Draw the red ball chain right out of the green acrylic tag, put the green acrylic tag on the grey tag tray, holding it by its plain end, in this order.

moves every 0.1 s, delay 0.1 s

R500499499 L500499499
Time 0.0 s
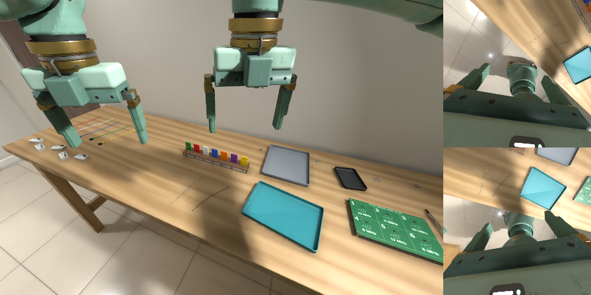C537 R515535318500600500600500509110e583494297 L453539314500600501600500509110e402500264

B501500501
B503501504
R500500500 L500500500 B506502508
B509502511
B512503515
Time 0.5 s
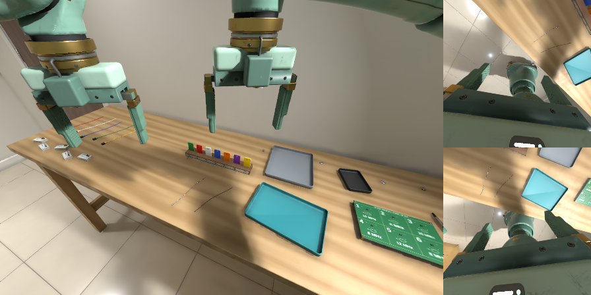C537 R514535318500600500600500509110e584495297 L453539314500600501600500510110e403500264

B515504518
B517504521
B518505523
B519505525
B521506526
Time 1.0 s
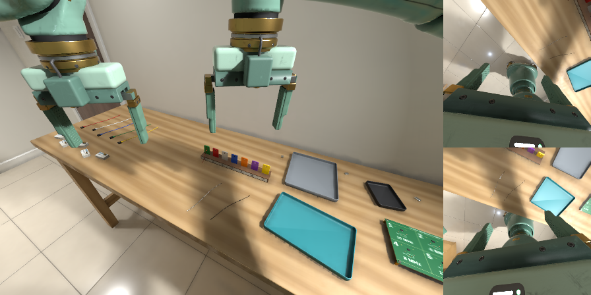C537 R515535318500600500600500509110e585495296 L453539314500600501600500510110e403500264

B521506526
B521506526
B520505526
B519505524
B517505522
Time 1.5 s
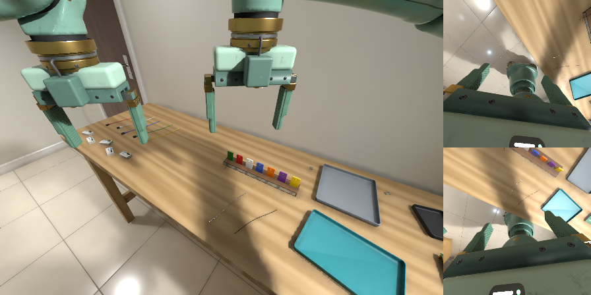C537 R515535318500600500600500509110e583494297 L453539314500600501600500510110e402500264

B515504520
B513503517
B511503513
B508502509
B504501505
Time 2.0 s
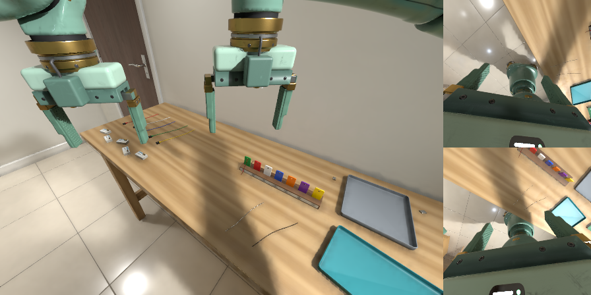C537 R515535318500600500600500509110e584494297 L453539314501600500600499510110e402500264

hold
hold
hold
hold
R501510506501504500460
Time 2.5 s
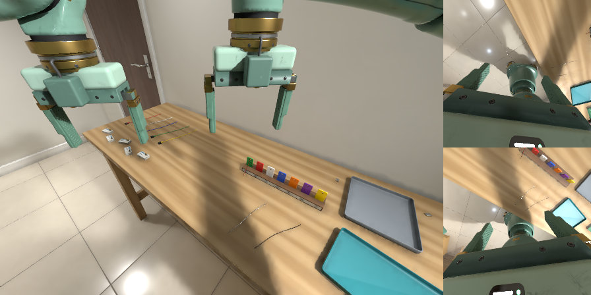C537 R515535318500600500600500509110e583494297 L453539314500600501600500510110e402500264

R503521512503508499460
R505532520505511498460
R505539525506514498476
R505543526506516499500
R506543526506516499500
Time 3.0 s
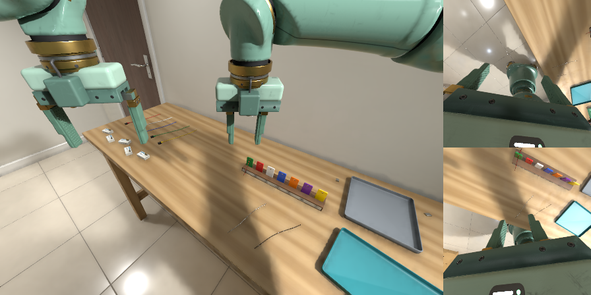C537 R516551327503600507600497490046e584501301 L453539314500600501600500510110e402500264

R506543526507516498500
R506543526507516498500
R506543527507515499500
R506543527507515499500
R506543526507516498500
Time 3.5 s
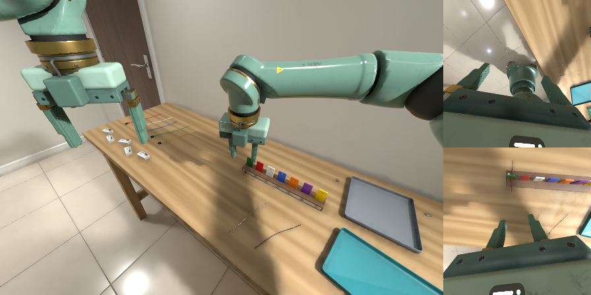C537 R520577343511598517591497459046e582515308 L453539314500600501600500510110e402500264

R506542525507516498500
R505535521506513499500
R504526516504509499500
R503516510503506499500
R501508506502503500500
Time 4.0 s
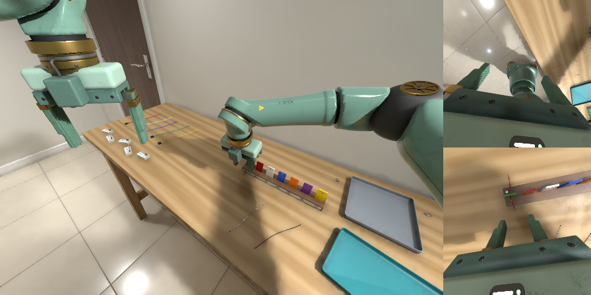C537 R523594353518596522580499440046e578525311 L453539314500600501600500510110e402500264

R500503502
hold
hold
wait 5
R500498499
hold
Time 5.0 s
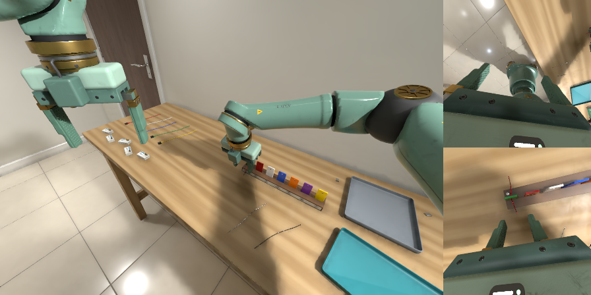C537 R523595354518596523580500440046e578526311 L453539314500600501600500510110e402500264

hold
hold
R503503503500501500470
R506506507
R508509511
R509511513
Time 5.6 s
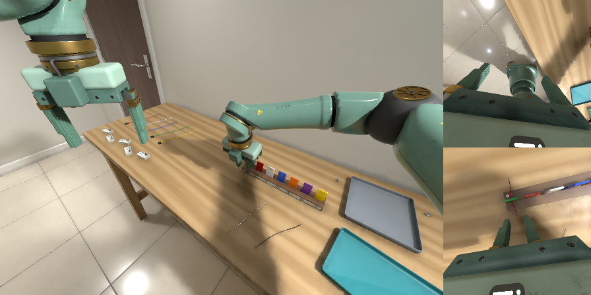C537 R524596355518596523579500439016e578526312 L453539314500600501600500510110e402500264

R508510511
R506506507
R503502503
hold
hold
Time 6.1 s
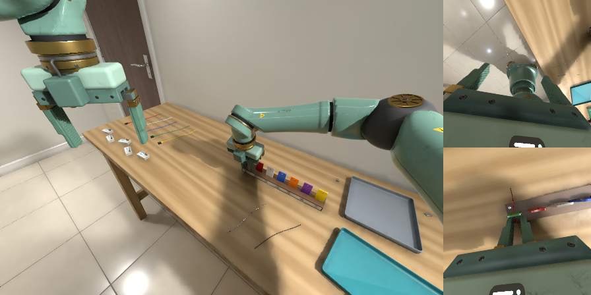C537 R527600360518596523579500439016e579529312 L453539314500600501600500510110e402500264

R500499500501500500484
hold
R500499499
hold
hold
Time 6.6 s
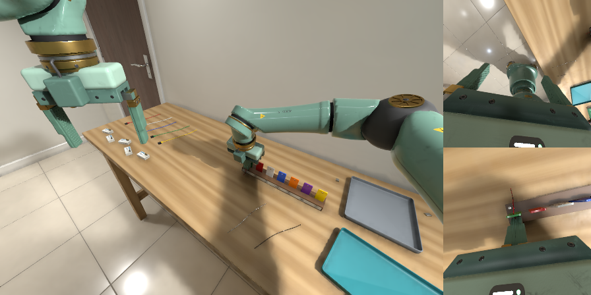C537 R527600360518596524579500439000e579529312 L453539314500600501600500510110e402500264

hold
R497496496
R494492492
R490491487
R487492483499500500500
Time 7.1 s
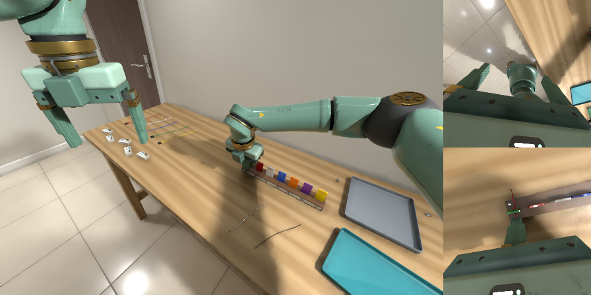C537 R525598357518596524579500439000e578528312 L453539314500600501600500510110e402500264

R486494481
R485497479
R484499479
R484500479
R485502479
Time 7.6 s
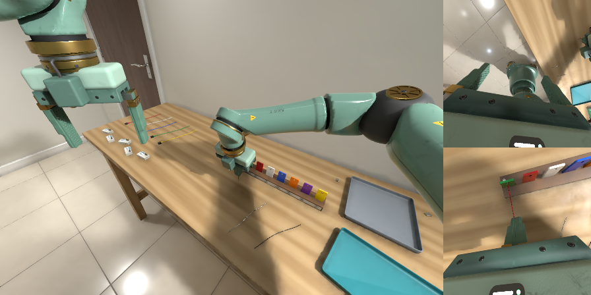C537 R517597348518596523579500439000e575526312 L453539314500600501600500510110e402500264

R485506480e490507502
R486512481500500500500
R488517483
R490515487
R494510492500500500530
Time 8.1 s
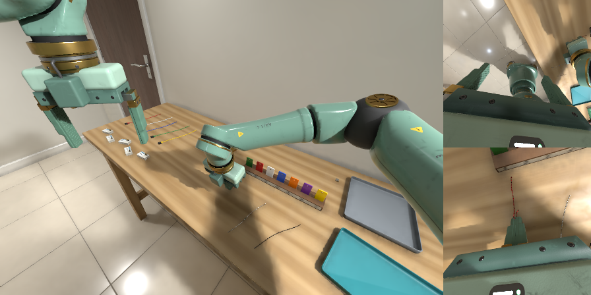C537 R510603338518596523579500439000e570530313 L453539314500600501600500510110e402500264

R498505496
R500502498
R500500499
hold
hold
R503489503
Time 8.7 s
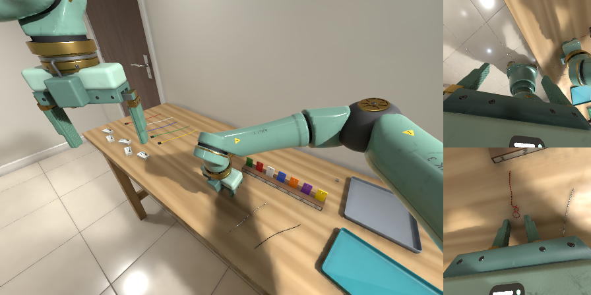C537 R508605337518596523579500439030e568532313 L453539314500600501600500510110e402500264

R507480508
R515480519
R523486530
R527493535
R528499535
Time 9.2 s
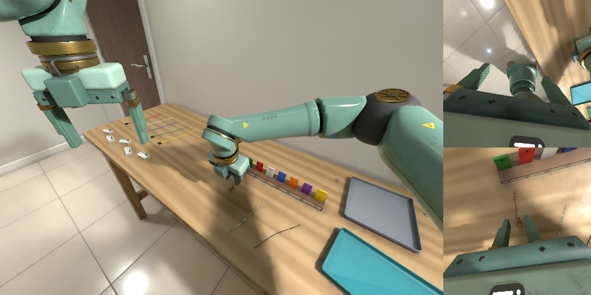C537 R515598345518596523579500439030e573527313 L453539314500600501600500510110e402500264

R523503529
R517504522
R511505514
R507504508
R504502503
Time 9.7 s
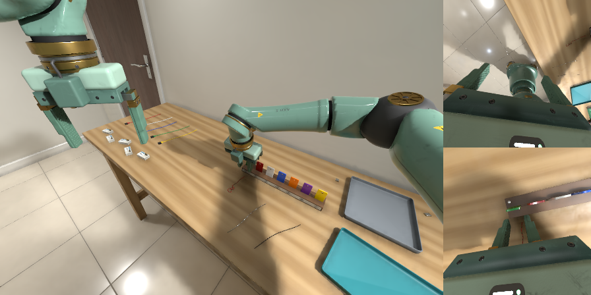C537 R526599359518596522579500439030e578529312 L453539314500600501600500510110e402500264

R501500501
hold
hold
R501500500
R502501502
